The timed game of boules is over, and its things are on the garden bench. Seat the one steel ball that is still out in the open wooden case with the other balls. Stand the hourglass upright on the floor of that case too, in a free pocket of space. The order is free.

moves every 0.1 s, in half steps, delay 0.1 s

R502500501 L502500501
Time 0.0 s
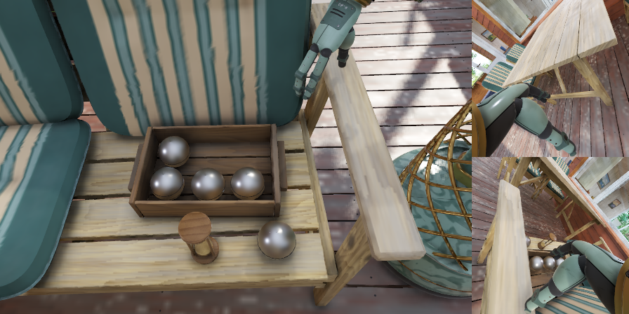C555 R534583349500600500426500432081t513490603i518589604m503590605e546486363 L594550200500600500574500568081t513510603i518411604m503411605e634481257

R498498493501502498500
R489494482499508496500
R477488466498514493500
R468484448499518489500
R460484433498522487500
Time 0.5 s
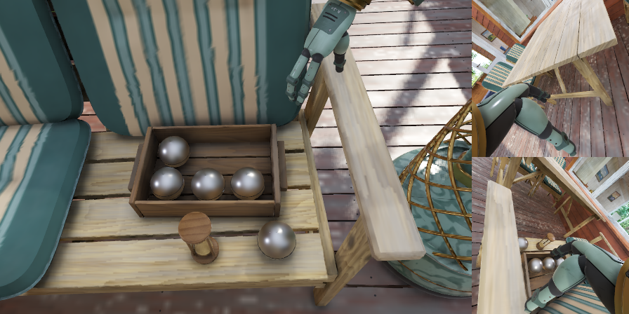C555 R530581343505600499422503438081t513490603i518589604m503590605e547484360 L594550200500600500574500568081t513510603i518411604m503411605e634481257

R454484423498526485500
R452486418497528482500 L501500502
R450488418497528482500
R448492417496528484500
R450498418496528484500
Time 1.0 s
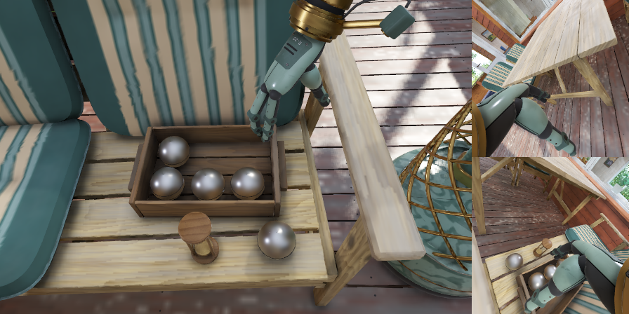C555 R517578321521598495410517460081t513490603i518589604m503590605e550483350 L594550200500600500574500568081t513510603i518411604m503411605e634481257

R457502428498524487500
R466504446497520489500
R476502463498514493500
R486502477499510496500
R493502489
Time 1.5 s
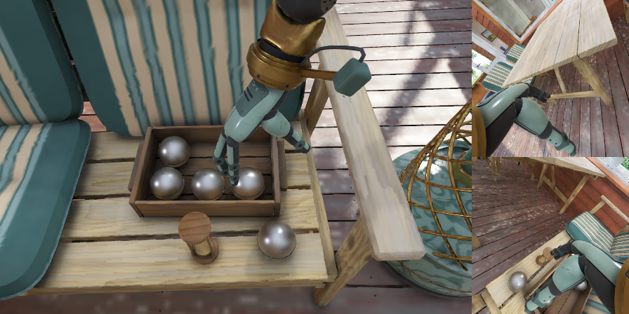C555 R507578304530595488406527477081t513490603i518589604m503590605e547491341 L594550200500600500574500568081t513510603i518411604m503411605e634481257

R499500498
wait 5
R501500502
hold
hold
R501500502
R501506502e496512499 L502508501e495514496
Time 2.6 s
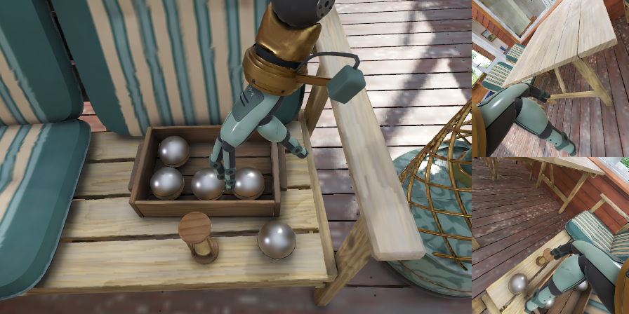C555 R506578303531594488406528479081t513490603i518589604m503590605e546492339 L594550200500600500574500568081t513510603i518411604m503411605e634481257

R501518502e496524499 L502520501e495526496
R502530501e498538499 L501530502e494536498
R502540501e497546497 L501540502e497544497
R501550502e495552494 L501548502e496548493
R501548502e495550494 L501548502e496548493
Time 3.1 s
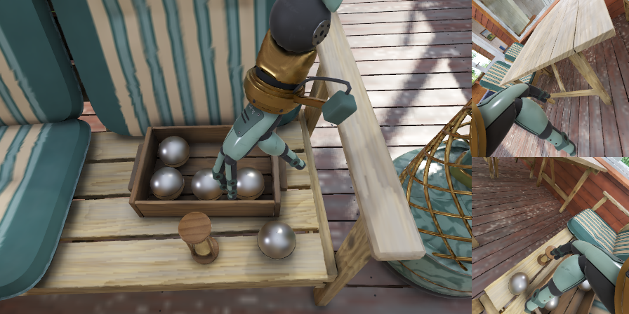C555 R506586303531594488406528479081t513490603i518589604m503590605e546499340 L594558200500600500574500568081t513510603i518411604m503411605e634487257

R502542501e497546497 L502542501e495546496
R502538501e499544498 L504538501e494544498
R501534502e499542498 L503536503e494544498
R501536502e498544499 L501536502e494544498
R502540501e499546498 L501538502e494546498
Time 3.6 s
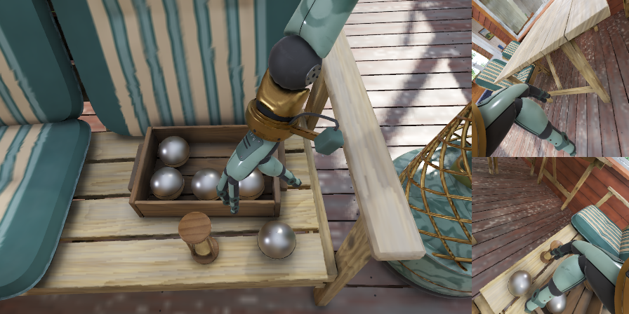C555 R506598303531594488406528479081t513490603i518589604m503590605e546511339 L594570200500600500574500568081t513510603i518411604m503411605e634498257

R502542501e497548497 L502542501e495548496
R501540502e499546498 L502540501e495546496
R501540502e499546498 L501540502e495546496
R502540501e499546498 L501542502e495546496
R502540501e499546498 L501540502e495546496
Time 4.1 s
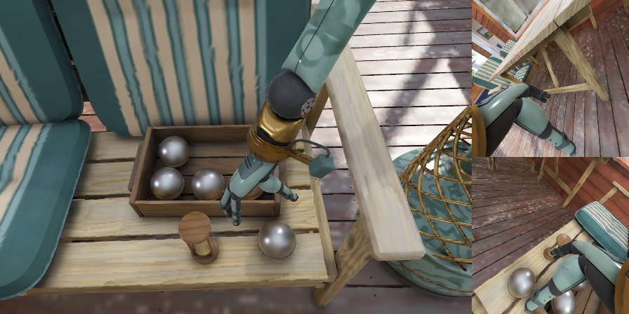C555 R506610303531594488406528479081t513490603i518589604m503590605e546522339 L594582200500600500574500568081t513510603i518411604m503411605e634510257

R502538501e498544499 L502538501e494544498
R502532501e500540500 L502532501e494542500
R501520502e502532501 L501520502e493536502
R501508502 L501508502
hold
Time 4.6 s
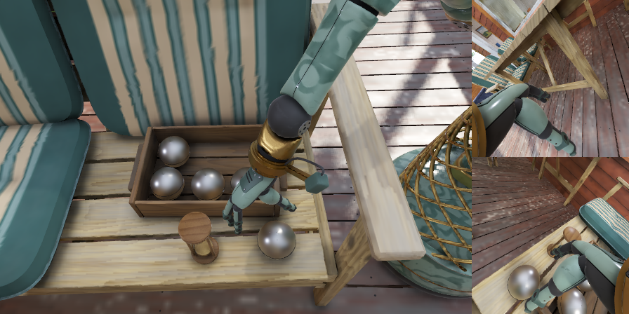C555 R506618303531594488406528479081t513490603i518589604m503590605e546532340 L594590200500600500574500568081t513510603i518411604m503411605e634520257

hold
hold
hold
R507516498
R512536495
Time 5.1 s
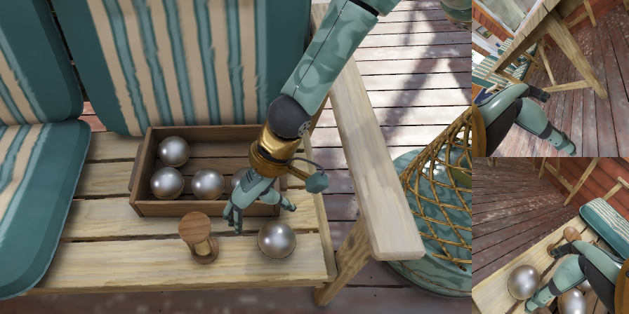C555 R507619303531594488406528479081t513490603i518589604m503590605e546532340 L594590200500600500574500568081t513510603i518411604m503411605e634521257

R519556491
R524568489
R522564490
R518550495t500504501i500496501m500496500
R513536498t500512501i500488501m500488500
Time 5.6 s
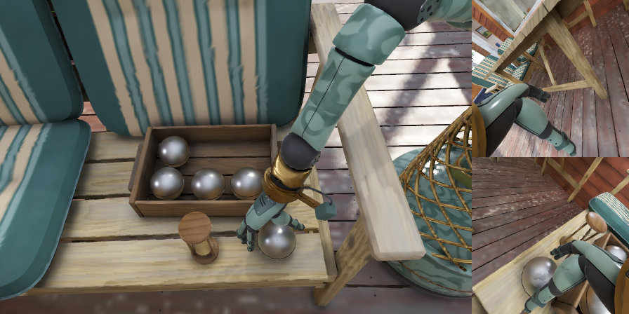C555 R512634301531594488406528479081t513490603i518589604m503589605e545541333 L594590200500600500574500568081t513510603i518411604m503411605e634521257

R509524499i500487501m500488500
R506512500t500512500i500489500m500488500
Rt500505501i500498500m500499500
Rt501521501i499490501m500496500
Rt502536497i499480500m500491499
Rt502540495i499476499m500488499
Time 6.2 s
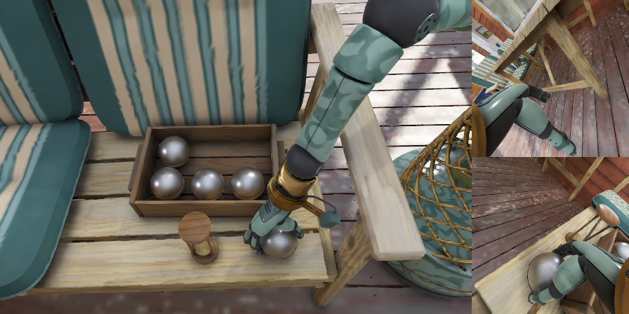C555 R513639300530594488406527479066t513500605i518578605m503579605e545545330 L594590200500600500574500568081t513510603i518411604m503411605e634521257

Rt502540493i499474498m501486499
R499500502i499473498m501485499
R498488501t501539493
R496472501
R493450502501498502500
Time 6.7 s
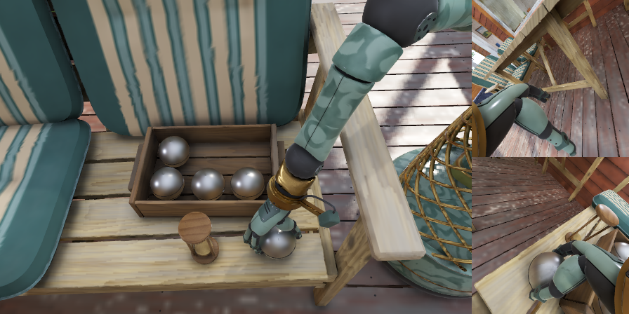C555 R513638300531594488406528479064t513503605i518578606m503579605e545545331 L594590200500600500574500568081t513510603i518411604m503411605e634521257

R492432506505496506500
R490418512506496506500
R485414523506496506500
R482430545506494506500
R479452569506494506500
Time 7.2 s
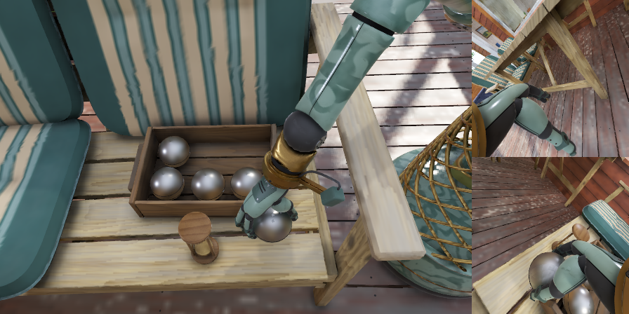C555 R510620303527596493406525477064t512503605i518578606m503580606e550532335 L594590200500600500574500568081t513510603i518411604m503411605e634520257

R478474585506496506500
R480488594506496506500
R481494597508494507500
R479496596508494507500 L502500501
R479496596508496507500t504538493m501484498
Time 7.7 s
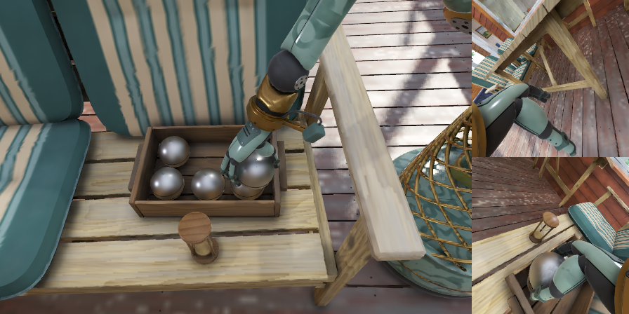C555 R504614327522598500406521473064t512503605i518578606m503580606e548525351 L594590200500600500574500568081t513510603i518411604m503411605e634521257

R480500592506496506500
R483508576506496506500
R486516559507496504500
R492518533
R498514514
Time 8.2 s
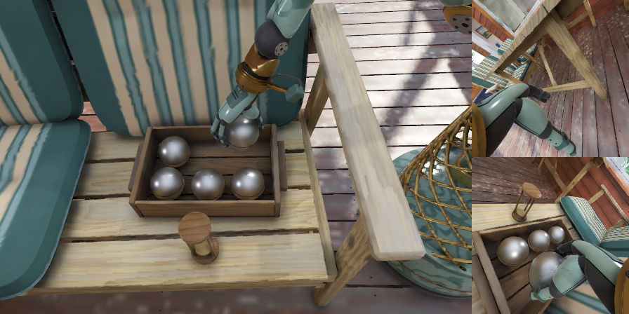C555 R498617350517598506406518470064t513503605i518578606m503579605e545527366 L594590200500600500574500568081t513510603i518411604m503411605e634521257

R501506504
hold
hold
hold
R502494499
R502496499
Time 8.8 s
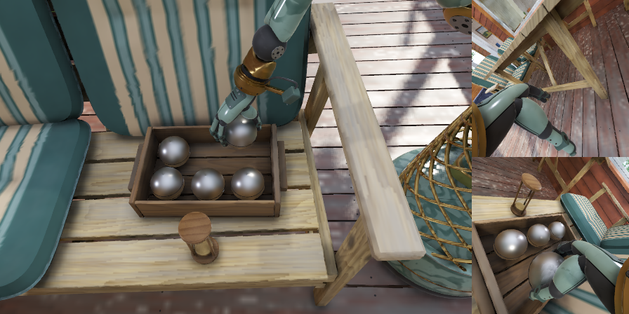C555 R498620352517598507406518470064t514503605i518578606m503579605e544529367 L594590200500600500574500568081t513510603i518411604m503411605e634521257

R501508498
R500522500
R500536500
R502544501t501538493
R502542501
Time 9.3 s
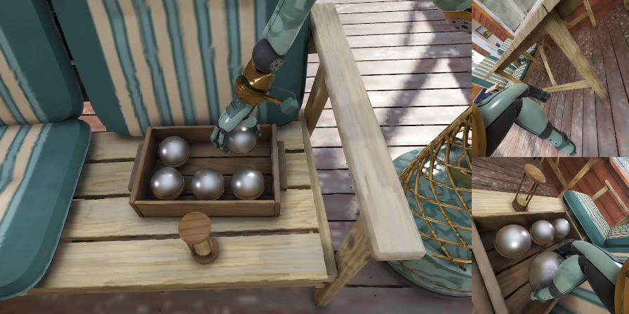C555 R498627351517598507406519470064t514503605i518578606m503579605e541533365 L594590200500600500574500568081t513510603i518411604m503411605e634521257

R502534501
R502522499
R502512499
R502508499
R502508501
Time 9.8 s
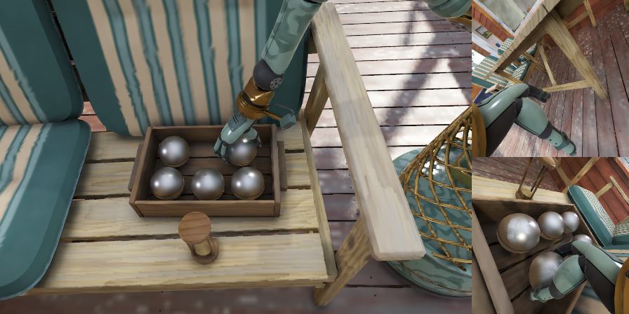C555 R498636351517598507406518470064t513502605i518578606m503579605e538541363 L594590200500600500574500568081t513510603i518411604m503411605e634521257

hold
R502500501
hold
hold
R502502501t500520499i499486500m500492499
Rt500499500i500499500m500499500
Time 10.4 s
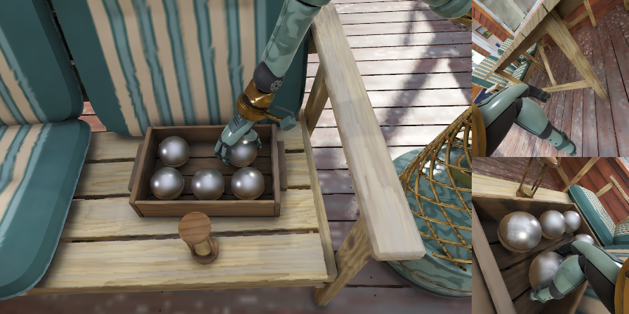C555 R498637351517598507406518470064t513502605i518578606m503579605e537542363 L594590200500600500574500568081t513510603i518411604m503411605e634521257

R501500502t500499500i500502500m500502500
Rt500498500i500503500m500503500
R502500501t500498500i500504500m500504500
Rt500492499i500507499m500507500
Rt500491499i500507499m500507500
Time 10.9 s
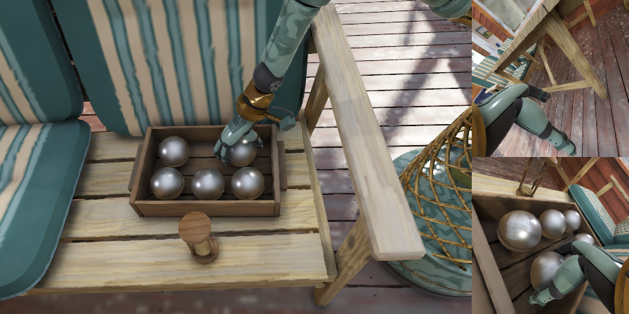C555 R498637352517598507406518470073t513498604i518583605m503583605e537542363 L594590200500600500574500568081t513510603i518411604m503411605e634521257

Rm500505500
R502496499
hold
R502498499
hold
hold
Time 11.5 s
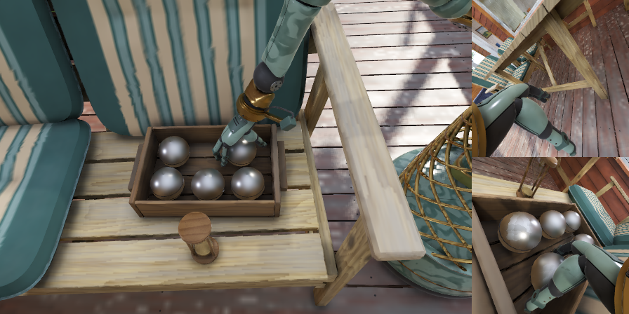C555 R498637351517598507406518470081t513489603i518589604m503589605e537542363 L594590200500600500574500568081t513510603i518411604m503411605e634521257

R500484500498500501500
R498466499497502503500
R496454499497502503500
R497450497497502503500
R496452486
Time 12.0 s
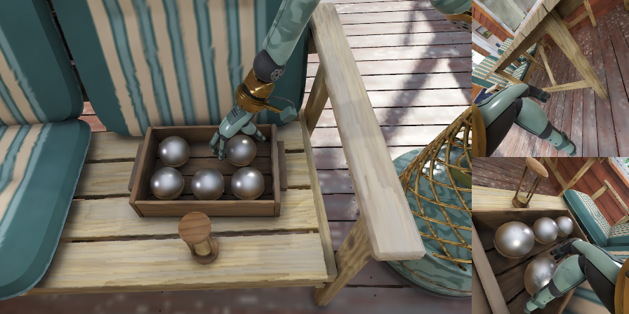C555 R497629351515599504406516471081t513489603i518589604m503589605e539537365 L594590200500600500574500568081t513510603i518411604m503411605e634521257

R492456472498502501500t500508501i500496501m500496500
R482458449494504505500i500495501m500495500
R474458429494504506500i500494501m500495500
R473460418494504506500i500496500m500495500
R472462414491504508500t500504501i500498500m500499500
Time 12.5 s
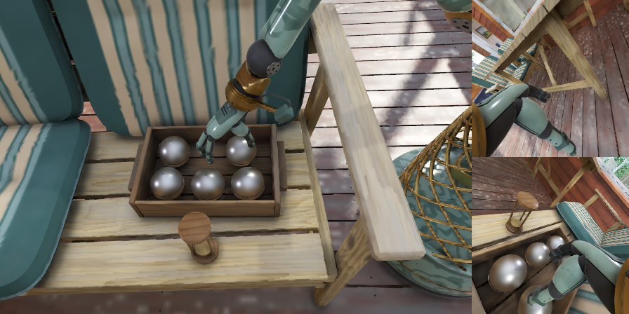C555 R491617337512599500404511473073t513497604i518582606m503584605e543531359 L594590200500600500574500568081t513510603i518411604m503411605e634521257

R470464413491504508500t500511501i499495501m500497500
R468464413492504506500t499500500i500499500m500498500
R470464413492504506500t500497500
R471466416491504508500t500495499i500502499
R474472427494504506500
